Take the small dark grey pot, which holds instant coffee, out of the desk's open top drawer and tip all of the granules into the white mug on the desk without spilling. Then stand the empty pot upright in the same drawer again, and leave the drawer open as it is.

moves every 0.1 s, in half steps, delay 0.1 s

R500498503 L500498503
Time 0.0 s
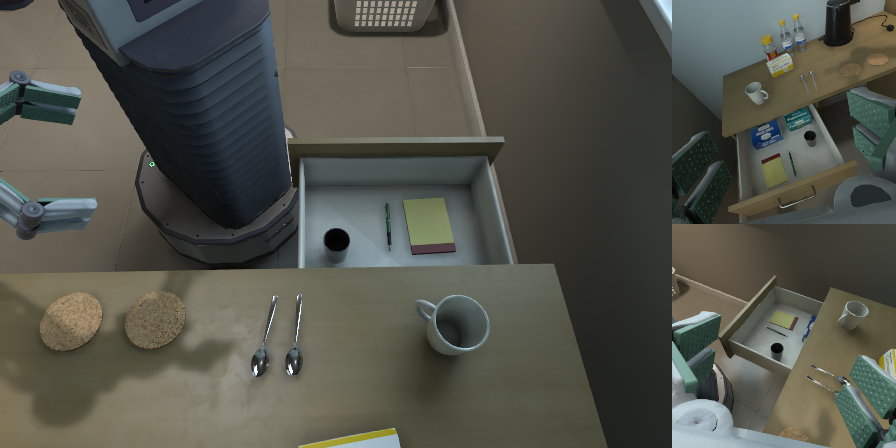C562 R437586319575557532527518405112e327615342 L519568430493552415400502510112e542615539

R514504507500506503500
R535514513501514507500
R554524522503522513500
R567532529503528516500
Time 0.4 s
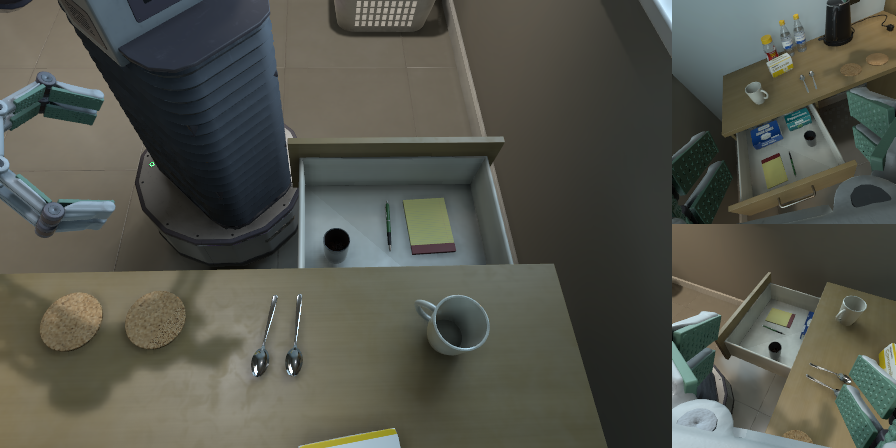C562 R444589321575561526517520404112e328612342 L519568430493553415400502510112e542615539

R573540532503530516500
R573546532502532514500
R571550534502534514500
R568550536502534514500
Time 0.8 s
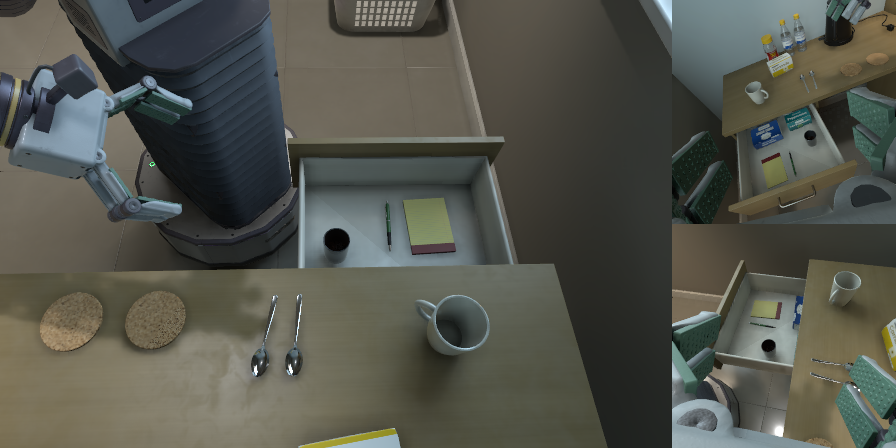C562 R460600327571570510491523403112e336614337 L519568430493553415400502510112e542615539

R565552539500534513500
R564556540500536513500
R559560541501536510500
R555560540501534510500
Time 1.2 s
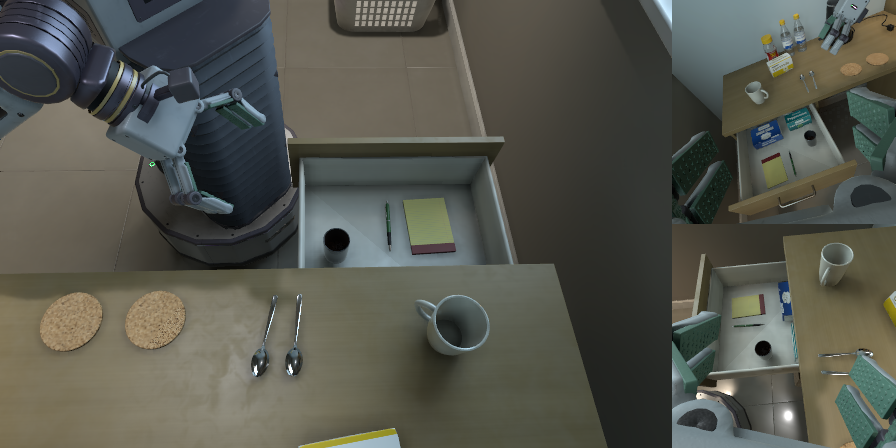C562 R474613335564577493464522409112e351619333 L519568430493553415400502510112e542615540

R552562539501534510500
R550564539498536510468
R547568539498536510500
R544570539499534508500
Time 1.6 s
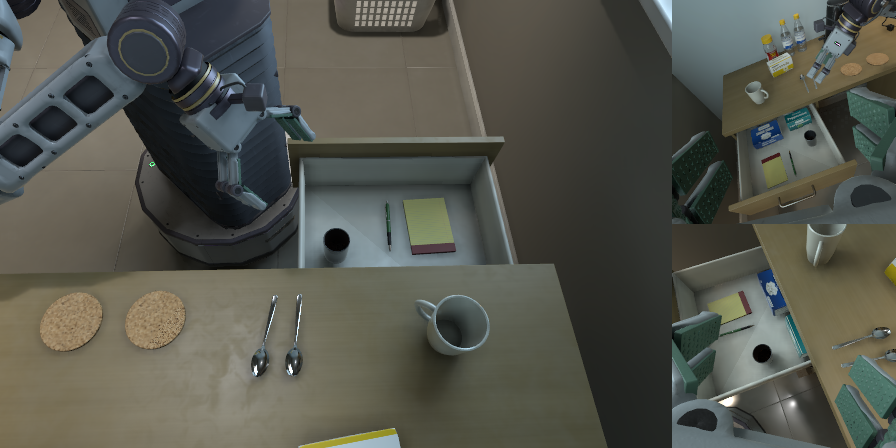C562 R486628344553581476439517423101e368625332 L519568430493553415400502510112e542615540

R540572537498534507500
R538574538495536507500
R534576537495536507500
R531578536497536505500e571508515
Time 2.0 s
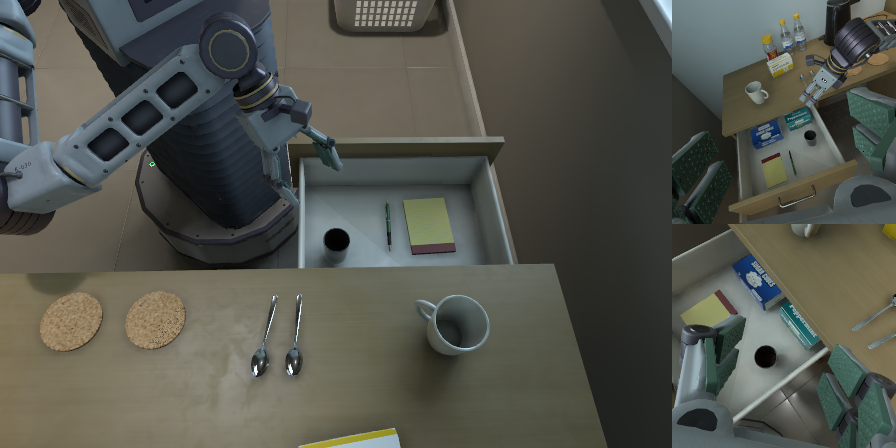C562 R495645352540583462420512441080e386632336 L519568430493552415400502510112e542615540

R528582536495536507500e568480505
R526582533494536505500e571468505
R520584530494534505500e570470511
R516584528494534505500e572470517
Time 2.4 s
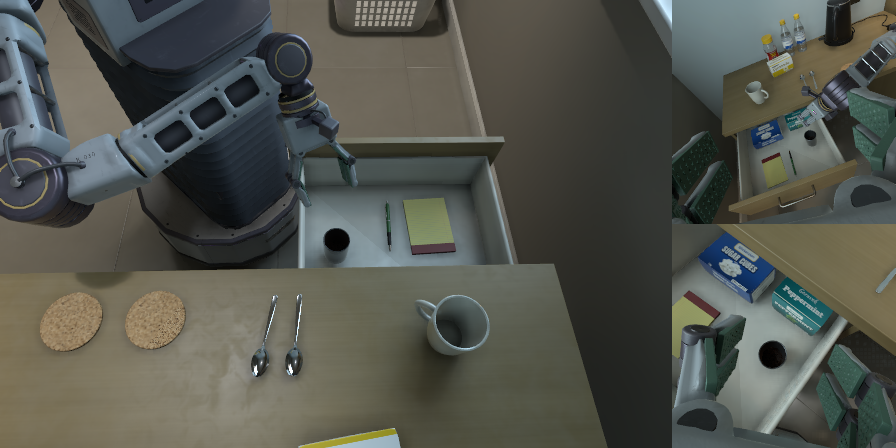C562 R501663359524583449407506465080e401627338 L520568430493552415400502510112e542615540

R512580524493534504500e574472521
R509570516493532504500e568476523
R503556510493526504500e555484524
R500540506495520504500e541486520
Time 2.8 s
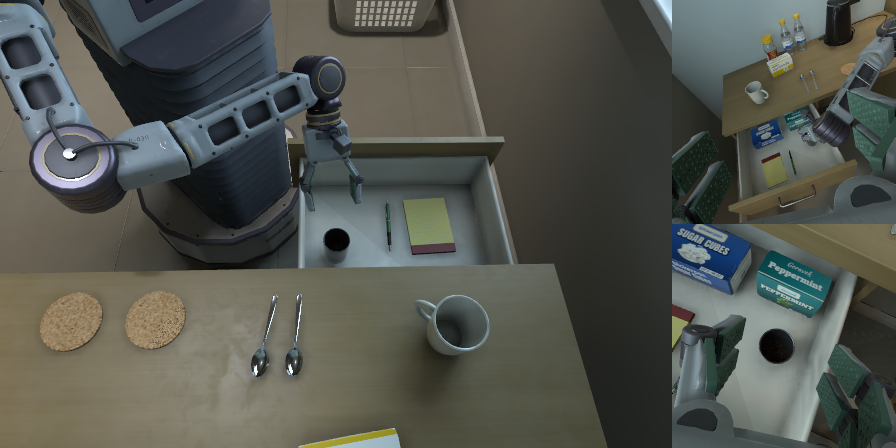C562 R504679363508579440401501488080e415621343 L520568430493552415400502510112e542615539

R498524501497512503500e526488512
hold
hold
hold
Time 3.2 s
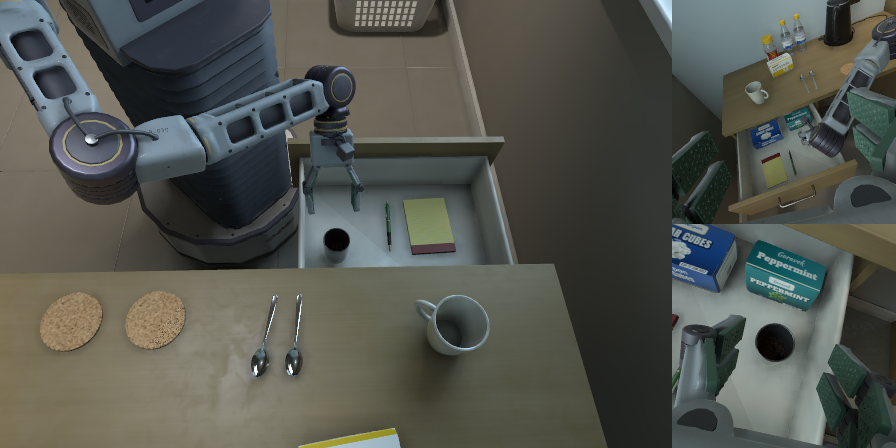C562 R504683363504579438400500493080e419620345 L519568430493552415400502510112e542615539

hold
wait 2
R496496501
hold
hold
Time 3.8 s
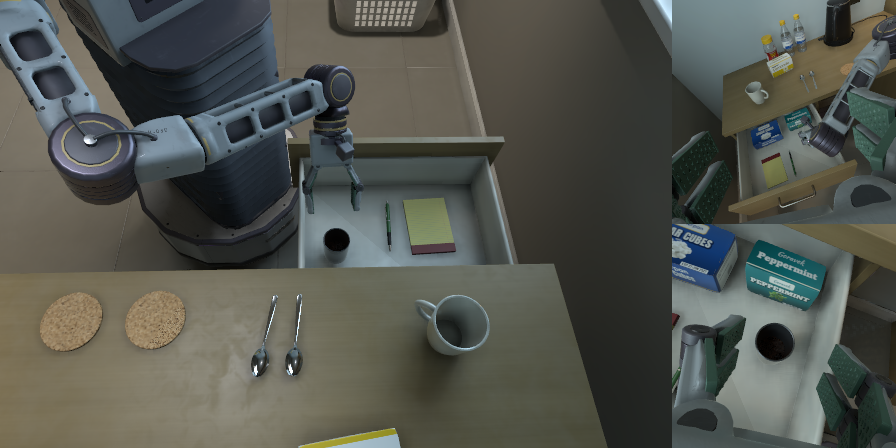C562 R504683363504579438400500493080e418620345 L519568430493552415400502510112e542615539

R499500498
R504522489e510486502
R507548478499500498500e512490505
R506566471e507512508
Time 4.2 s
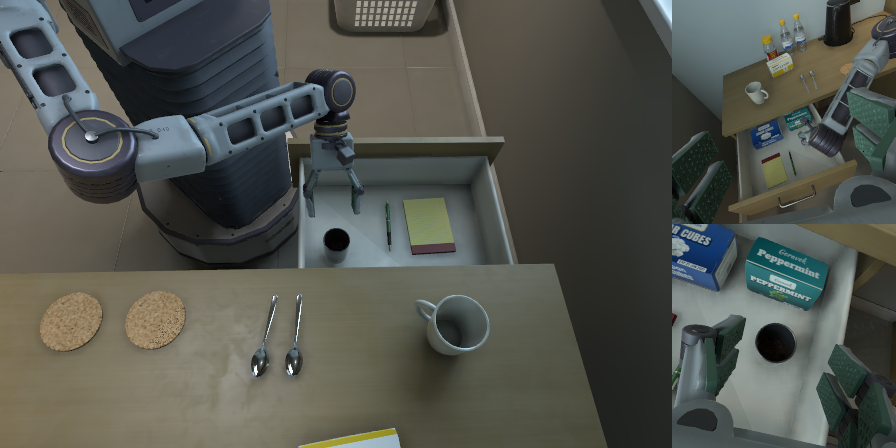C562 R505688361504578438400500493080e420618345 L519568430493552415400502510112e542615540

R504574470499500498500
R501570473
R499560477
R500552482
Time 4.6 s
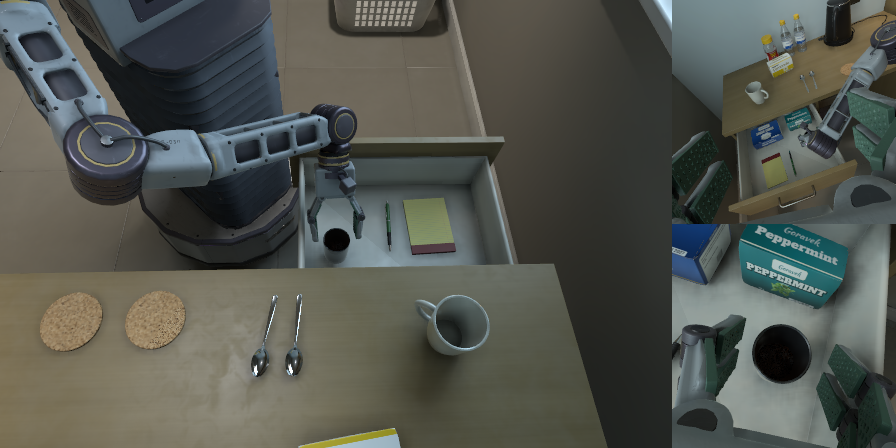C562 R506704355504578437400500493080e420624347 L519568430493552415400502510112e542615539

R500544484
R500536487
R498528489
R498514494
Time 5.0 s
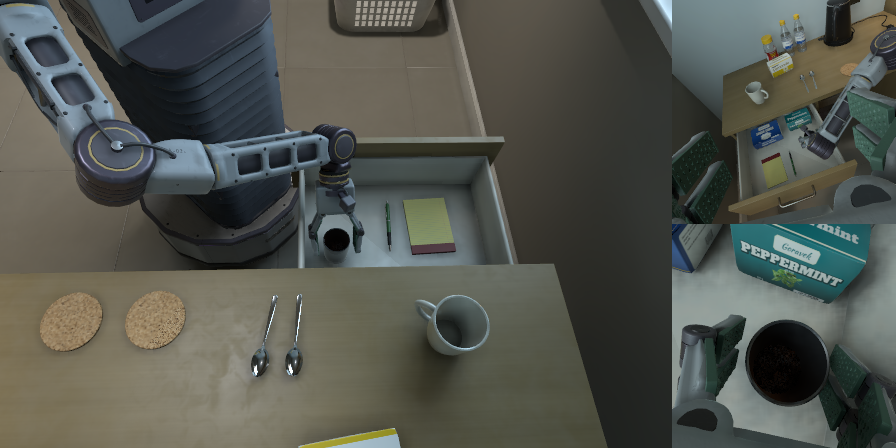C562 R506713352504578437400500493080e420628349 L519568430493552415400502510112e542615539

hold
hold
R497496500500500500472
hold
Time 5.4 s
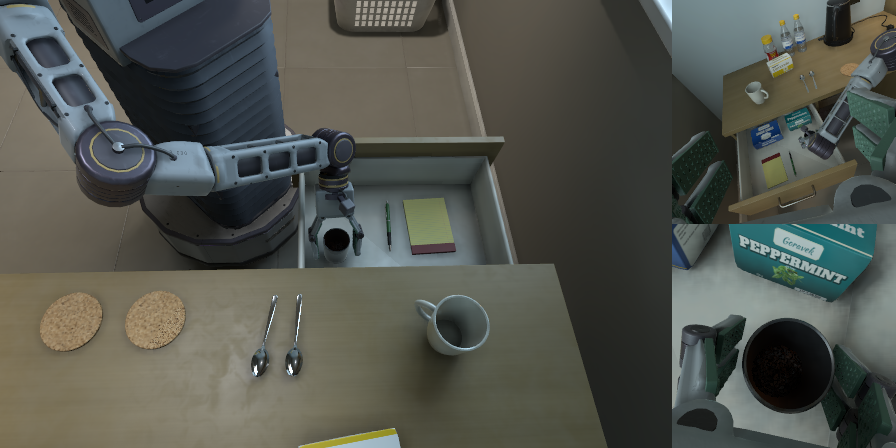C562 R506713351504578437400500493080e420628349 L519568430493552415400502510112e542615539

hold
hold
hold
hold
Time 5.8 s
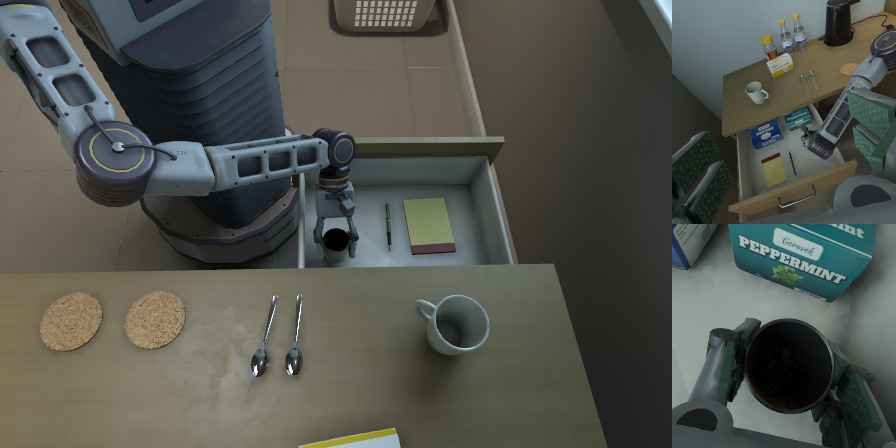C562 R506713351504578437400500493056e420628349 L519568430493552415400502510112e542615539

hold
hold
R498476507
R498452513
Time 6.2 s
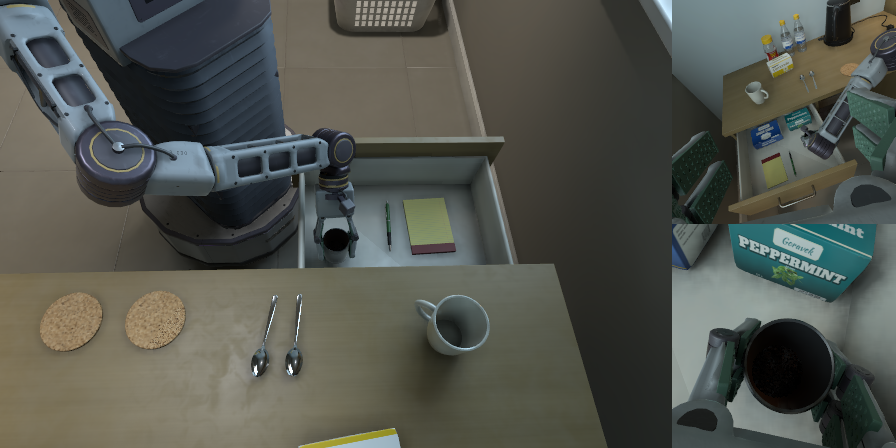C562 R506712352504578437400500493056e419628348 L519568430493552415400502510112e542615539

R499430517
R500416518500502497500
R502404517506502492500e491460481
R506396510510504487500e481456474
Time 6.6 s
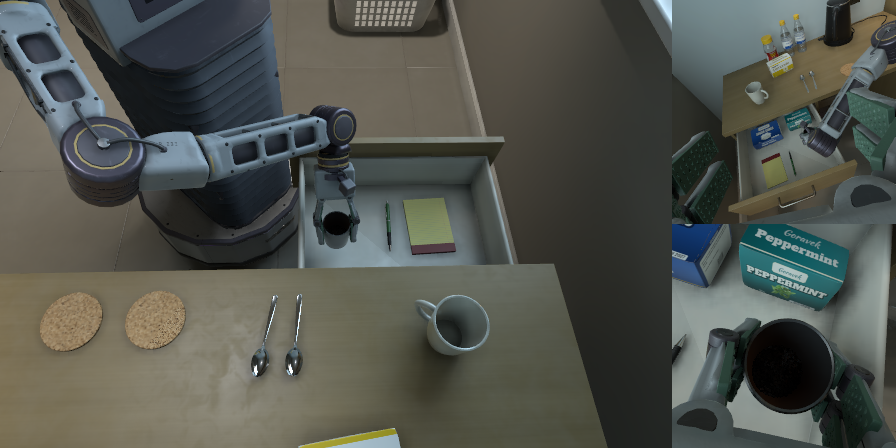C562 R506695356507579439400503494056e418621344 L519568430493552415401502510112e542615540

R510396502513504481500e476464476
R515398495514504480500e475466477
R521398485514506477500e473466478
R526402478514506477500
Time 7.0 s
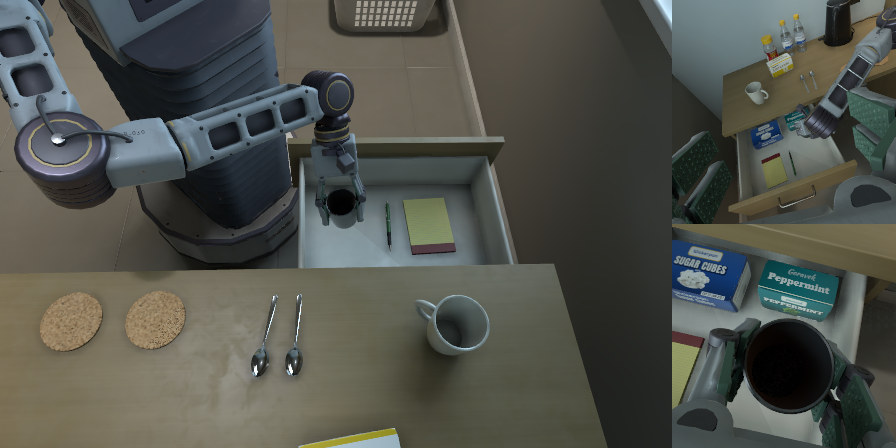C562 R510673355517583447402519498056e412613339 L519568430493552415401502510112e542615540

R532410470514504480500
R538412462513504478500
R543420452514504477500
R547428447514504477500
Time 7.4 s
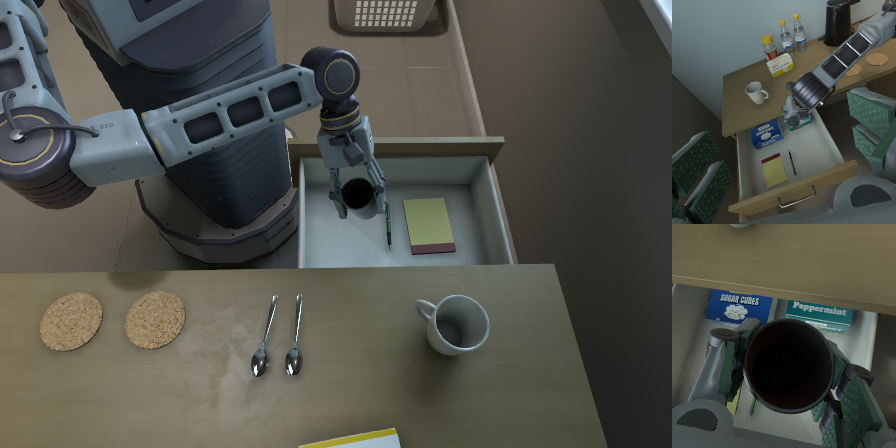C562 R519655347529585456406534504056e408608336 L519568430493552415400502510112e542615540

R551434440514504477500
R554440437514504477500
R558448432514504477500
R559456431514504477500e517494507
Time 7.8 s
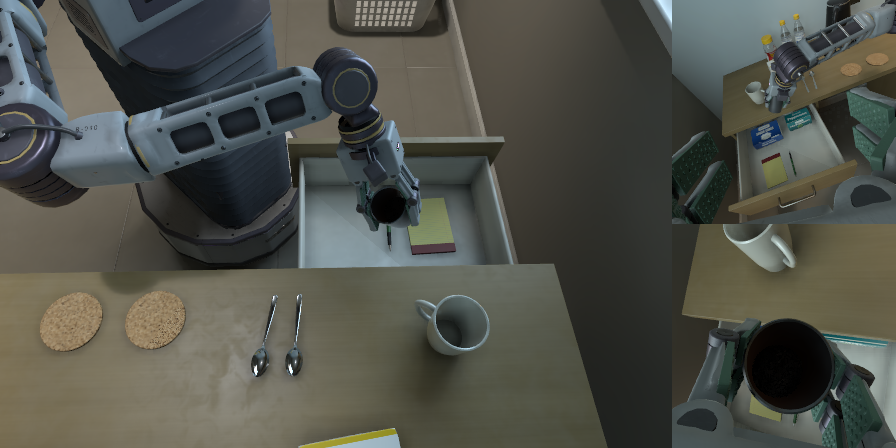C562 R531642333541584465413548512056e408606336 L519568430493552415400502510112e542615540

R562462428513504475500e522498510
R562468428513504475500e527500513
R564476427513504475500
R562478425513506475500
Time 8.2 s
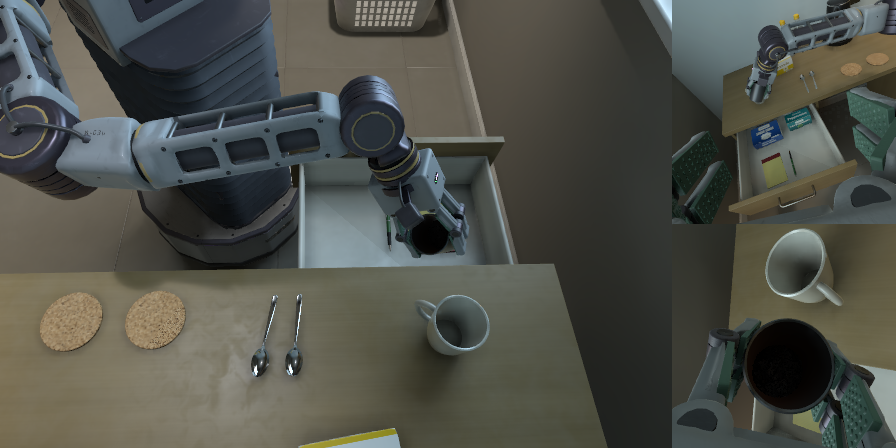C562 R545636317554580472423560521056e414605339 L519568430493552415400502510112e542615540

R556486433511506480500
R550490441510504481500
R545494451508502482500
R539498456508502485500
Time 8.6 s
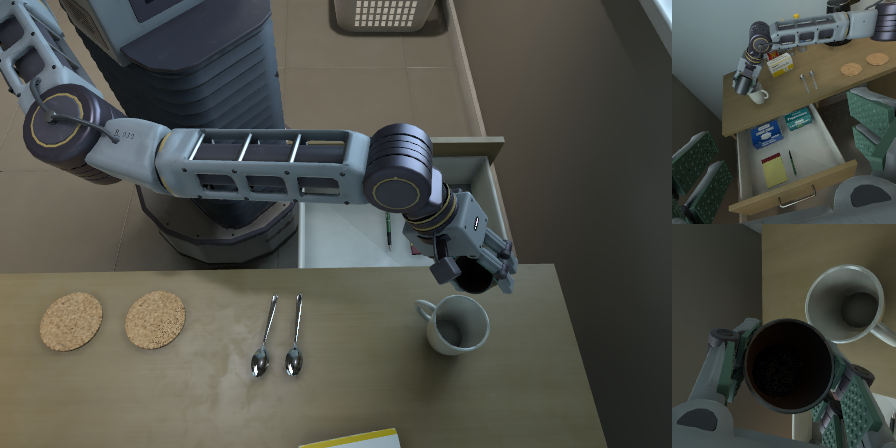C562 R557634303564574478432567529056e424605345 L519568430493552415400502510112e542615540

R532500464505504488500
R519502479503502492500
hold
hold
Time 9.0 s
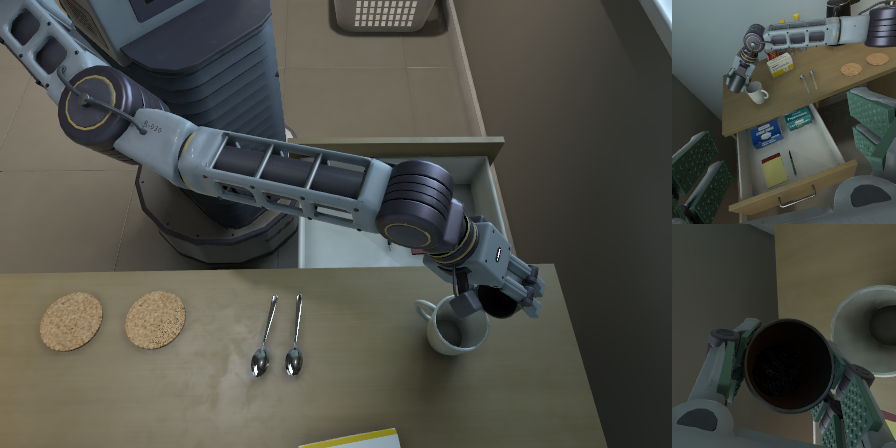C562 R562635298568571480436570532056e431604351 L520568430493552415400502510112e542615540

L494496500
hold
hold
R495496504
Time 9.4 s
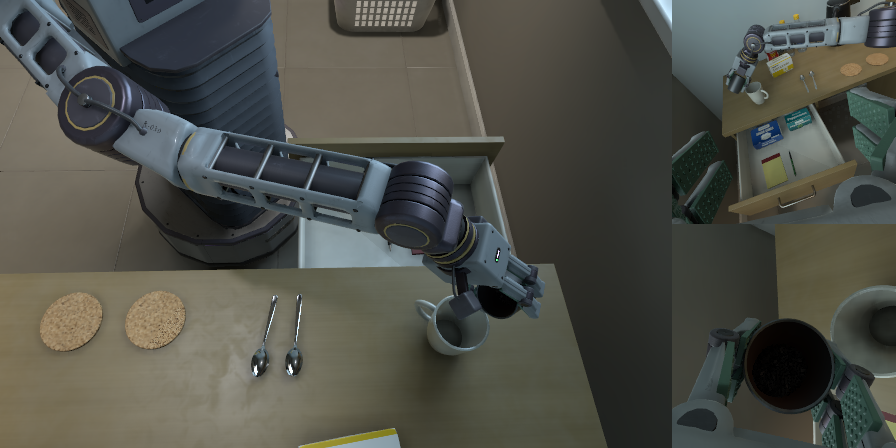C562 R562635298568571480436570532056e431604350 L519568430493552415400502510112e542615540

R494496505
hold
hold
hold
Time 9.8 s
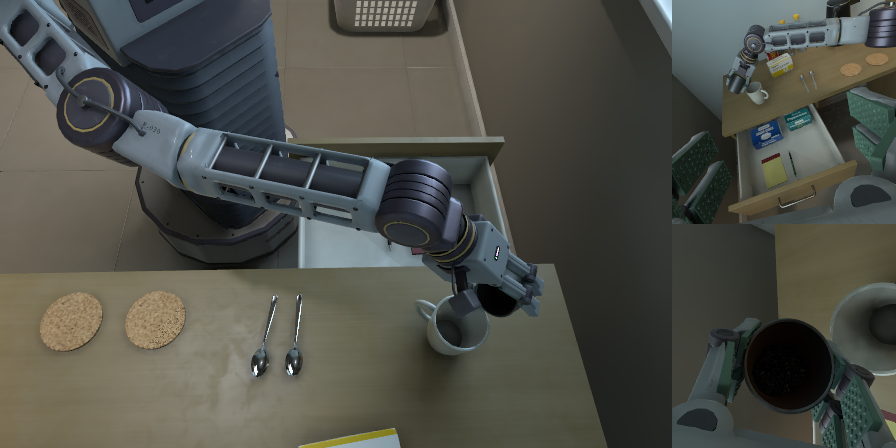C562 R562635299568571480436570532056e430604350 L519568430493552415400502510112e542615540

R494496500506506492500
R496498498515510484500
R493502495520512477500
R495500497522512473500
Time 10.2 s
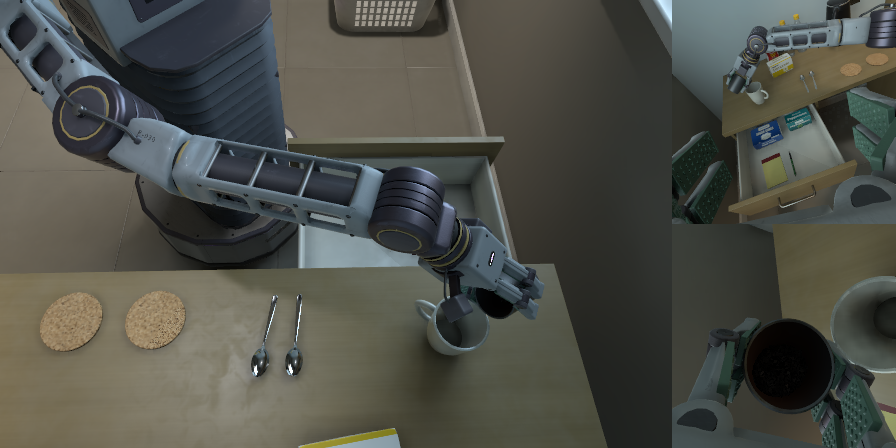C562 R562636298573566481446573542056e427608348 L519568430493552415400502510112e542615539

R493502498523512472500
R493498498523510472500
R492498497522510470500e479548497
R492498497521510472500e480548501
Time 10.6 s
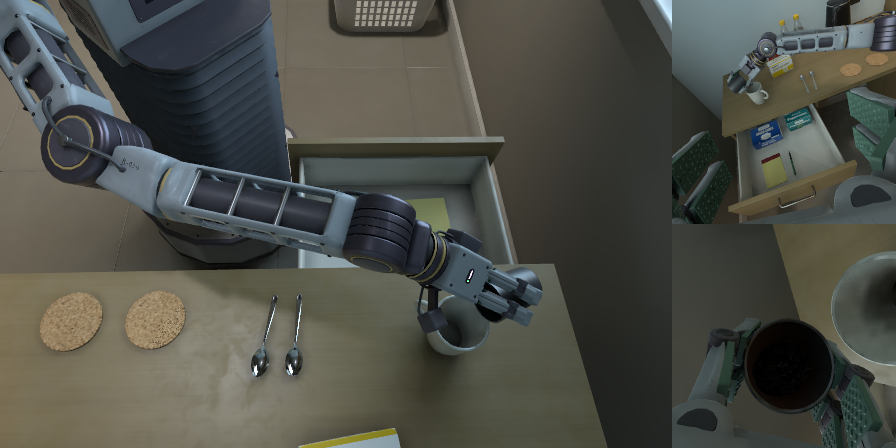C562 R561636297584552485466573559056e420617345 L519568430493552415400502510112e542615540

R493500498519508470500e480542501
R492498497519508470500
R490498495516506473500
R490498498513504475500
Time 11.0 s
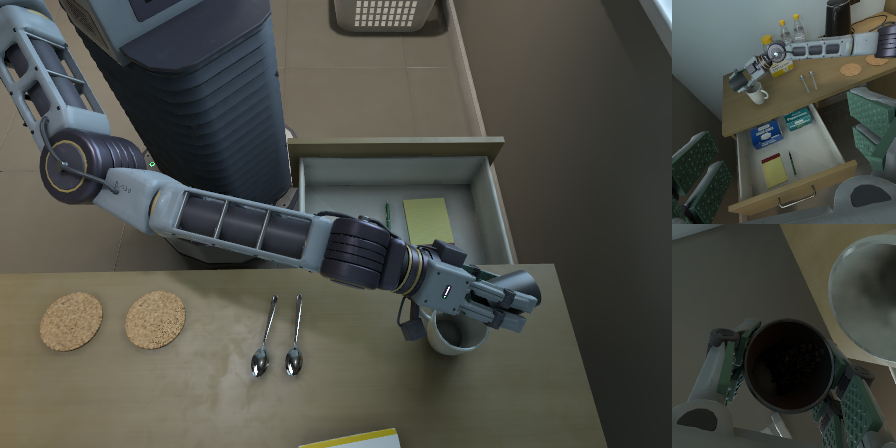C562 R560637296592535486484569571056e414626344 L519568430493552415400502510112e542615540

R489498496511504480500
R490498498510504481500
R492498499510502481500
R492498499510502481500
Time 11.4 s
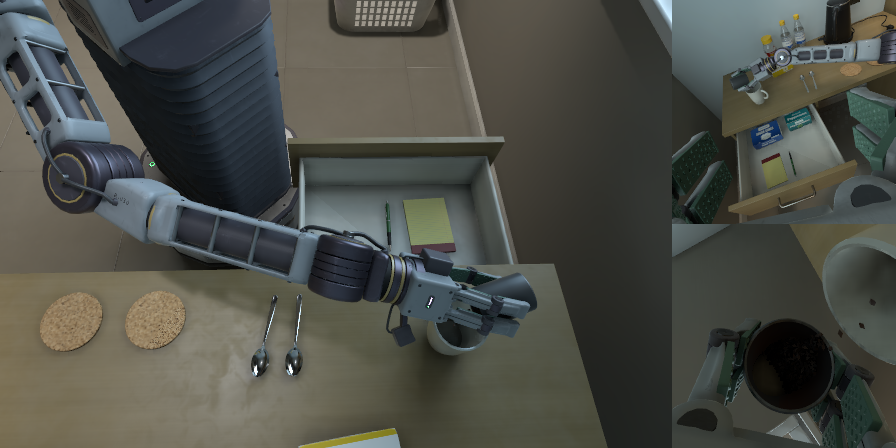C562 R559638295596523486496564576056e412633346 L519568430493552415400502510112e542615540

R492496499507502481500
R489496499507502481500
R489496499507502481500
R490494498507502481500
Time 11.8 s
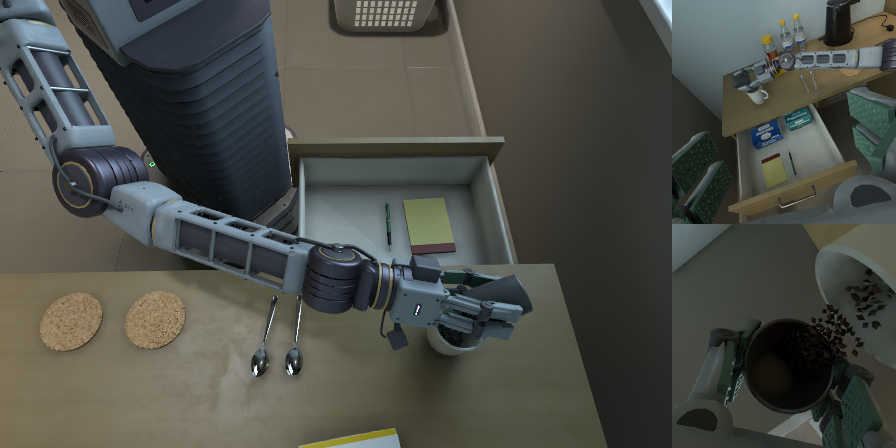C562 R557638295598510486506559580056e411639349 L519568430493552415400502510112e542615540

R492492499509502479500
R489492499507502481500
R489492499506500482500
R490490498506500482500
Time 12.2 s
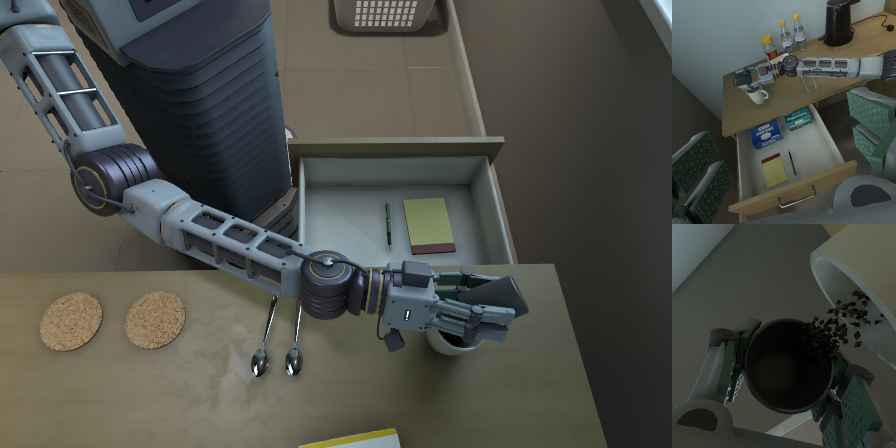C562 R556638294599497485514554583056e413646355 L519568430493552415400502510112e542615540

hold
R496496501
hold
hold
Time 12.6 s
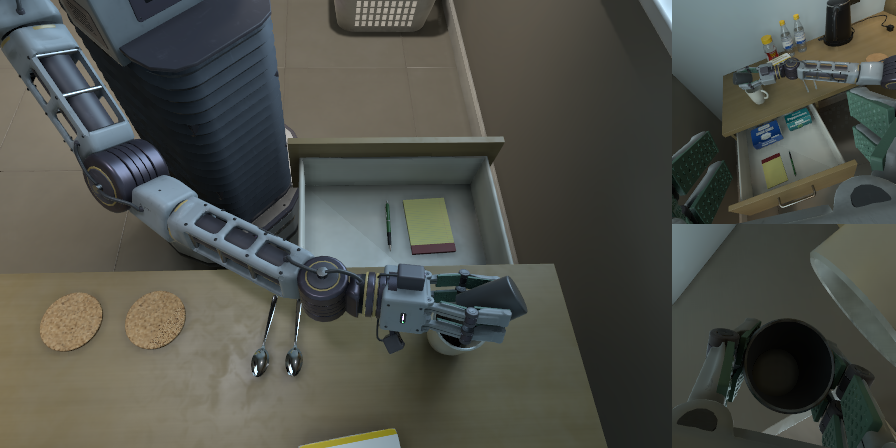C562 R556637294599492485517552584056e414648358 L519568430493552415400502510112e542615540

R496496501500500497500
hold
hold
R486492515494498508500
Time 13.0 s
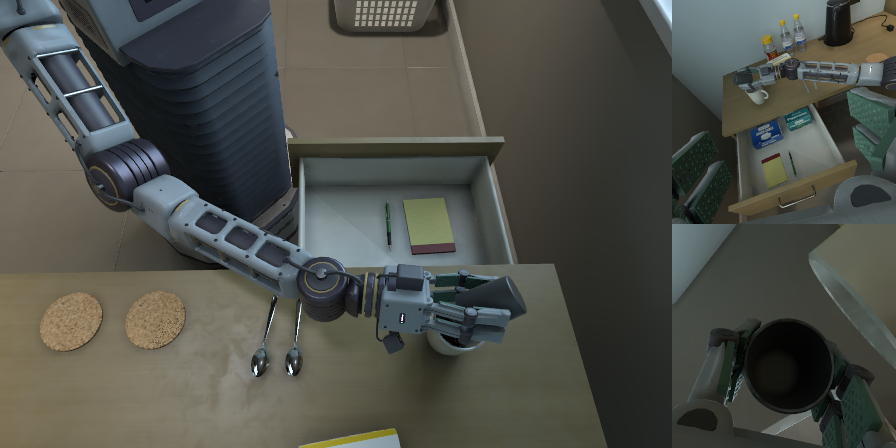C562 R556638294598491485517551584056e414649358 L519568430493552415400502510112e542615540

R476492531489496518500
R470494536487496522500
R469496540484494522500
R468498543484494522500e448466455
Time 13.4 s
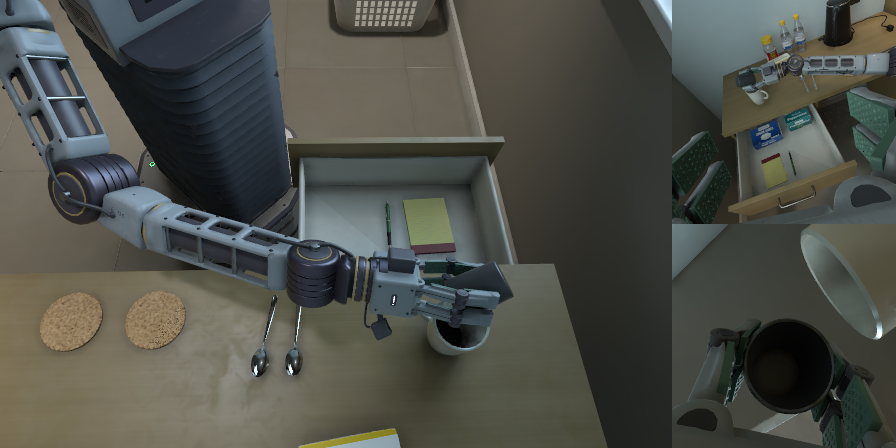C562 R550637301599504487508561579056e400644347 L519568430493552415401502510112e542615540

R468502546484494524500e454470465
R467500547482494526500e462478474
R465502548484494527500e467484481
R463504553482494528500
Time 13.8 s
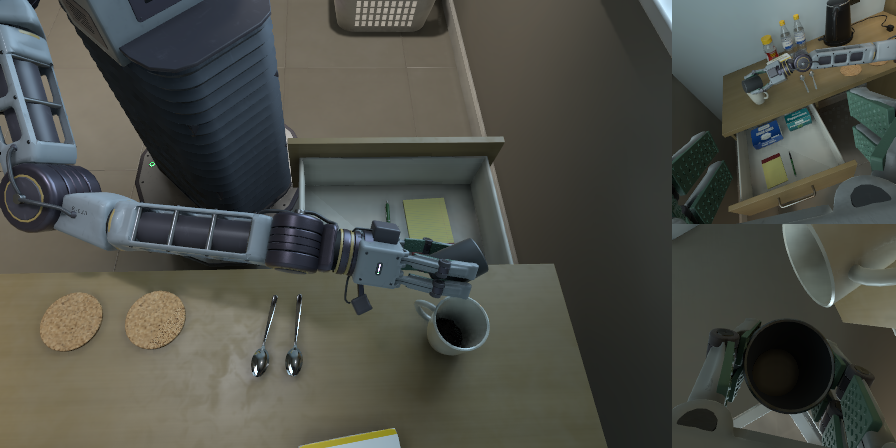C562 R543638311597521489492571570056e390639341 L519568430493552415401502510112e542615540

R461506552479494531500
R461510552479492531500
R462512551481492530500
R464514550481494530500
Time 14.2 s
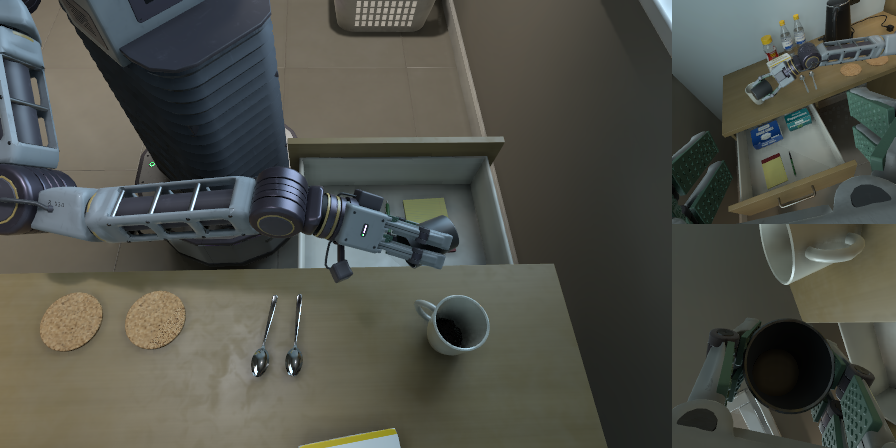C562 R535641322590541489472577558056e384637338 L519568430493552415401502510112e542615539

R465516551478494530500e494478490
R464518550478492530500
R464520550481492530500
R464524547482494531500
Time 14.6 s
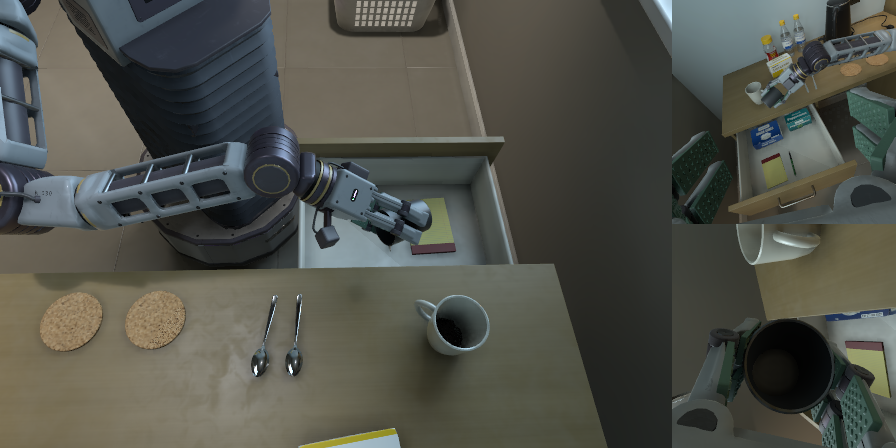C562 R528646332580558485453577544056e383633336 L519568430493552415401502510112e542615540

R465526546479494531500
R467528547479492531500
R467532544479492531500
R467534542481494530500
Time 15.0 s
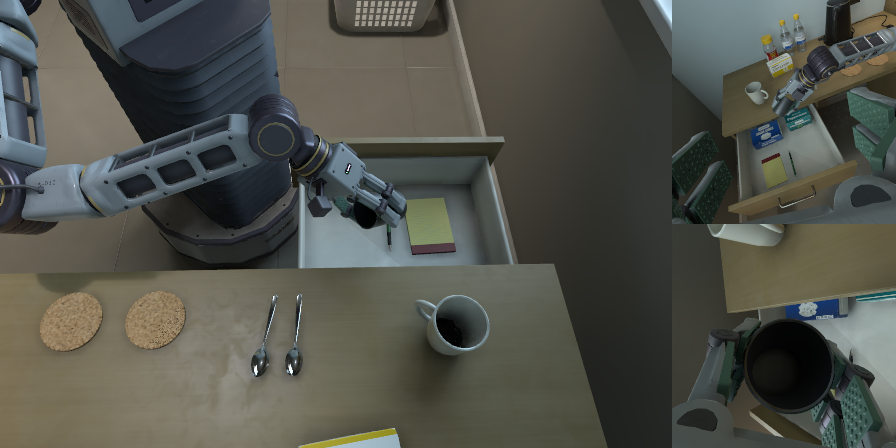C562 R521653342566572478435569530056e385630336 L519568430493552415400502510112e542615540

R470538539481494530500e527490501
R472540538479494531500e534490503
R472544535479494531500e536494506
R474546531481494530500
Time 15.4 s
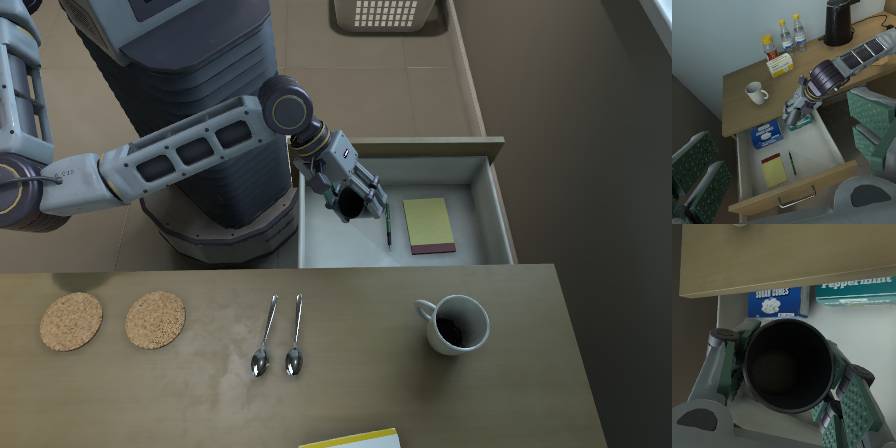C562 R514663350550581468419556517056e391629336 L519568430493552415400502510112e542615540

R475550527481494530500
R477552522481494530500
R480554517481494530500
R482554513481494530500
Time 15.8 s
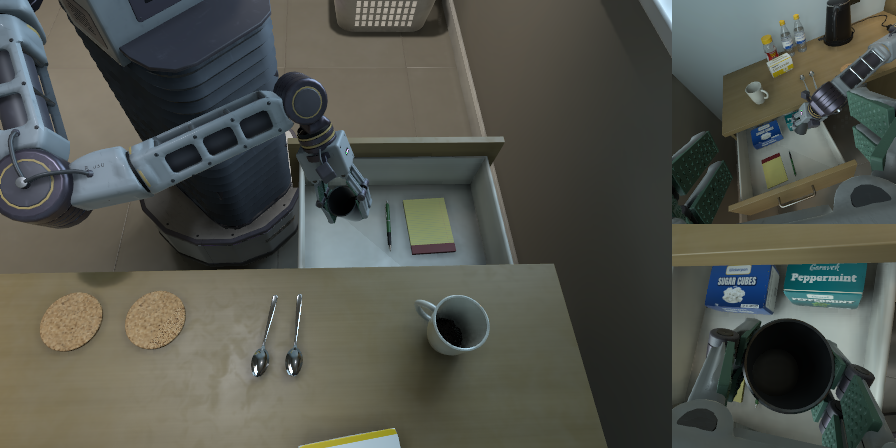C562 R510675355532585458408538506056e399630339 L519568430493552415400502510112e542615540

R484556512479494528500
R485558507479494528500
R489558502479494528500e550498521
R492560499481494530500e553482518
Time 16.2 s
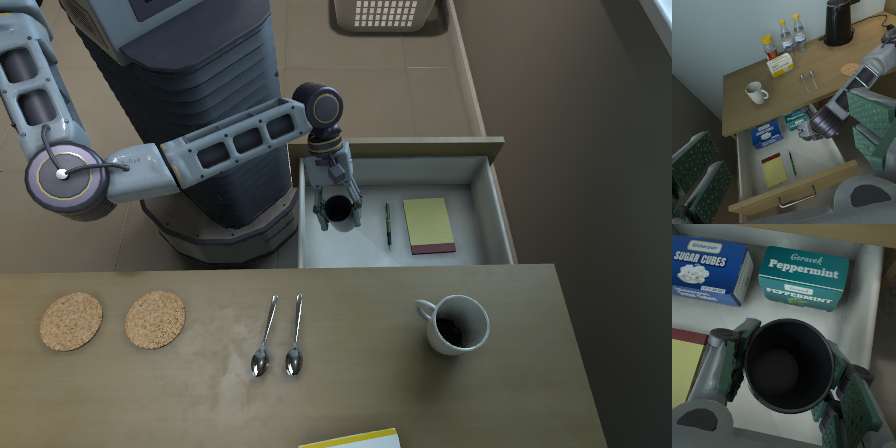C562 R507688356516582445402517497056e408631343 L519568430493552415400502510112e542615540

R492566494482496526500e555478521
R492574491486496520500e545488522
R494570487492498512500e528506521
R497558487
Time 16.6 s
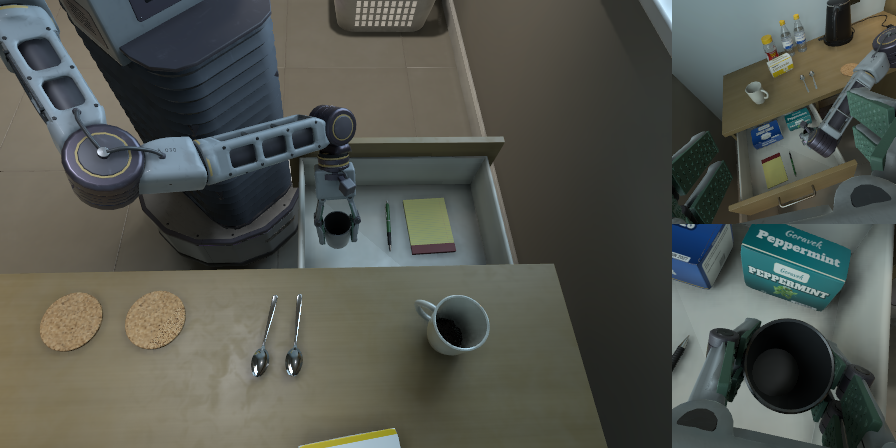C562 R507704354505577437400501494056e418629348 L519568430493552415400502510112e542615540

R498544489
R498534491502498499500
R499524493
R500514494
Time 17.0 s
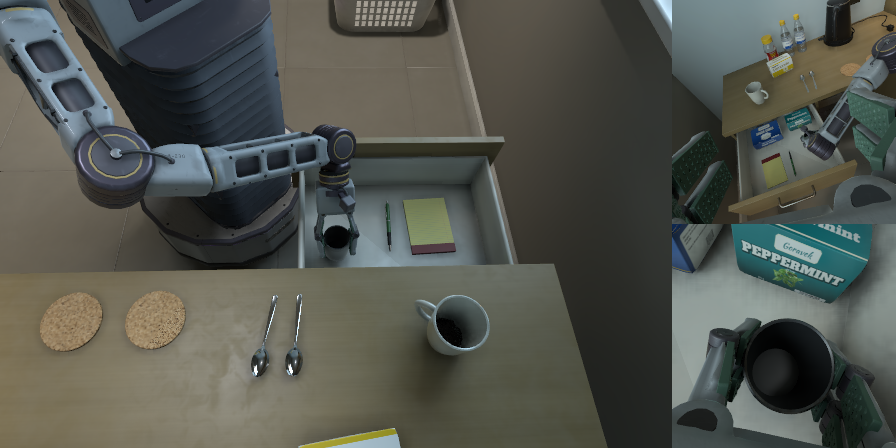C562 R507713352505578437400500493056e418632349 L519568430493552415400502510112e542615540

R499506496
hold
hold
hold
R496504498500500500523
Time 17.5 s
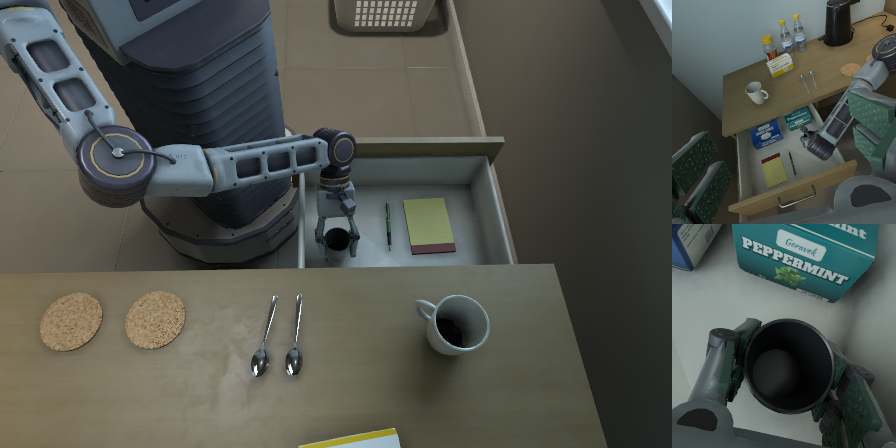C562 R507713352505577437400500493056e418632350 L519568430493552415400502510112e542615540

hold
hold
R498496501502500499500
hold
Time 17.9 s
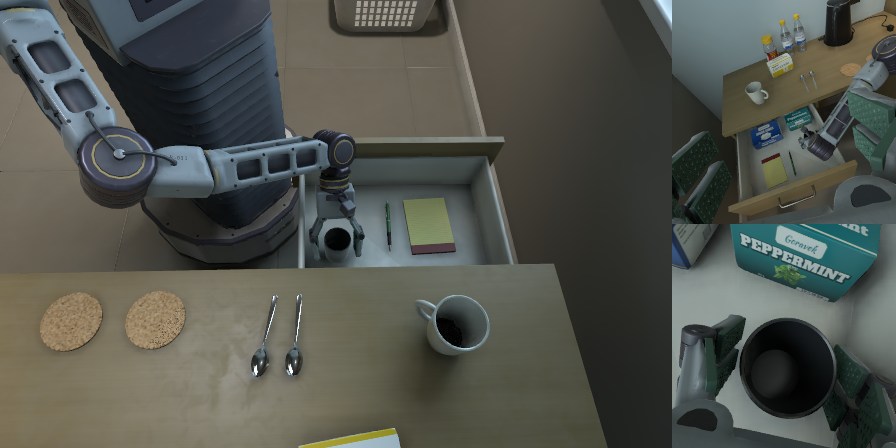C562 R507714351505577437400500493080e418632350 L519568430493552415401502510112e542615539

hold
R498484504
R496464511
R496440520
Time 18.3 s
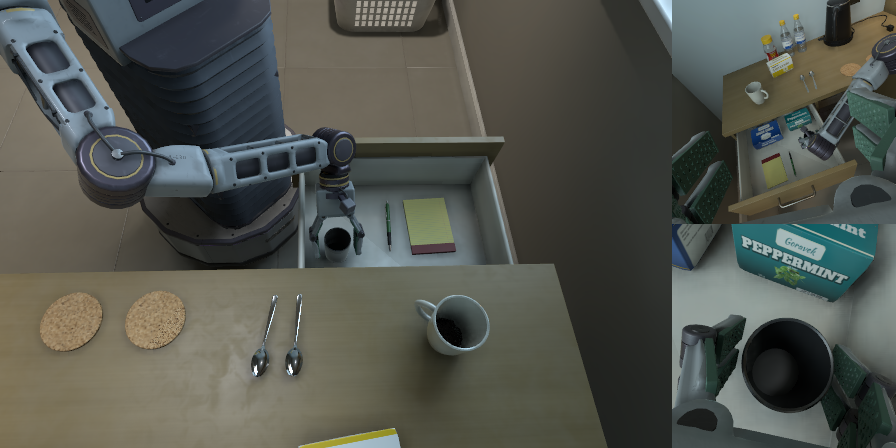C562 R507711353505578437400501493080e418631349 L519568430493552415400502510112e542615540

R497422524
R496410530e509462489
R496406532e518438487
R495406531e518440490
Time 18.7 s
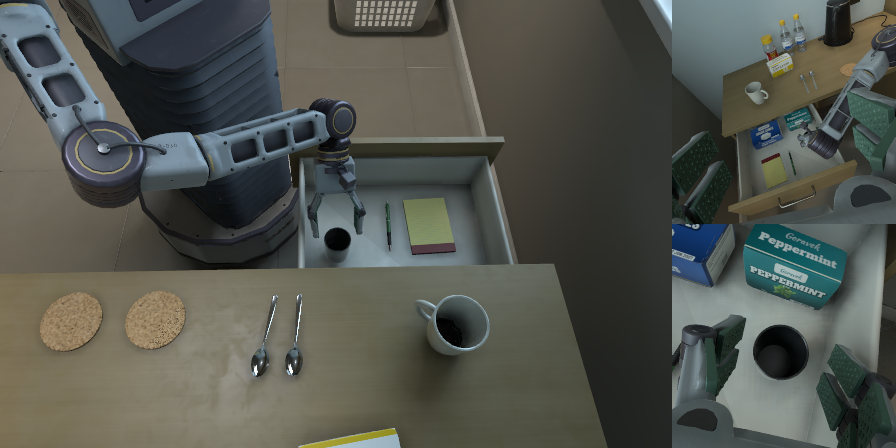C562 R506693359506578437400501493080e419622346 L519568430493552415401502510112e542615540

R495410528e513452494
R497422524e517450498
R497436521e520450501
R496458514
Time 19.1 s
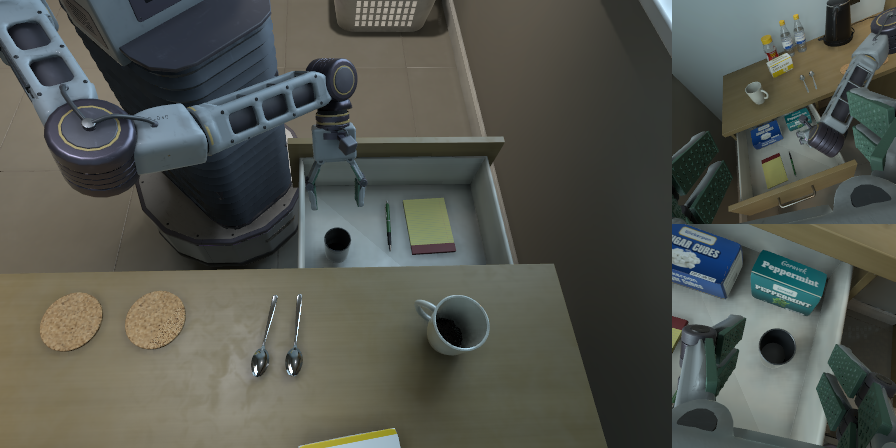C562 R506676365505578437400501493080e422611344 L519568430493552415400502510112e542615539

R498480507
hold
hold
hold
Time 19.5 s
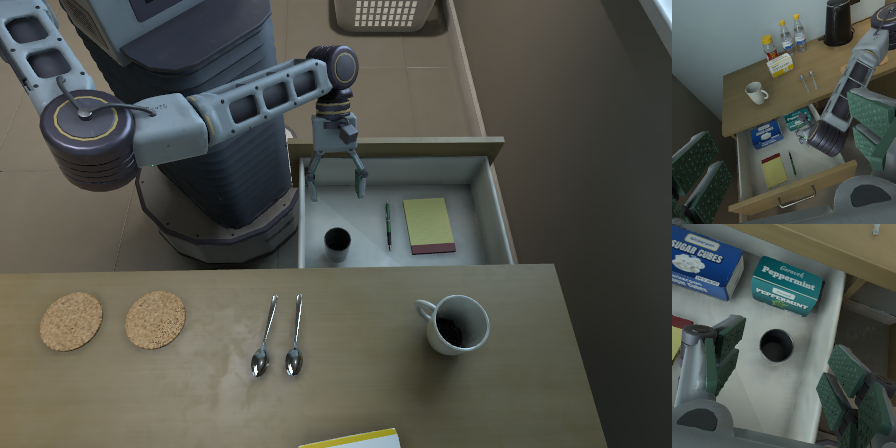C562 R506674365505578437400501493080e422610345 L519568430493552415400502510112e542615539

R497496500
hold
R497496497
R499496496
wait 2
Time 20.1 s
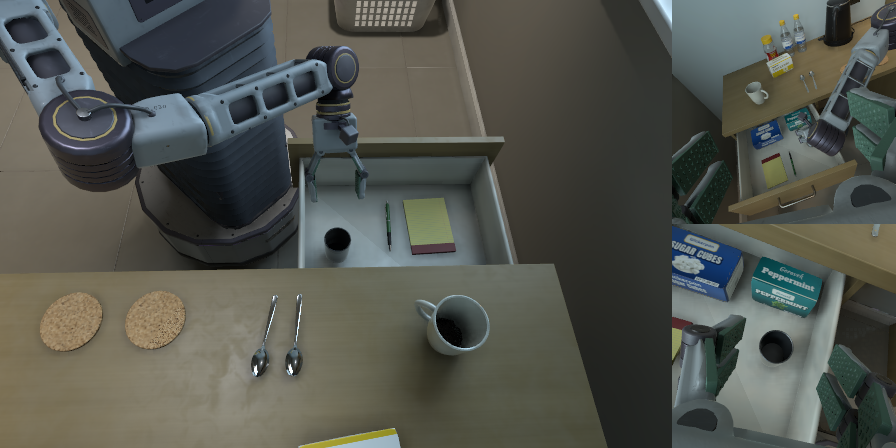C562 R506674365505578437400501493080e422609344 L519568430493552415400502510112e542615539

hold
hold
hold
hold
